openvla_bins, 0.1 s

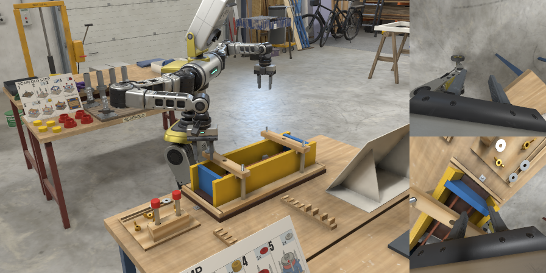R -3 75 1411, 5 92 39, -100 3 6, 47. L 333 -277 2094, 5 92 39, 88 14 -45, 50. Base. Camera 1604, -5 -92 -39

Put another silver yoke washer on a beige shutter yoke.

112 142 130 128 131 129 108 128 128 128 128 128 128 117 128 128 128
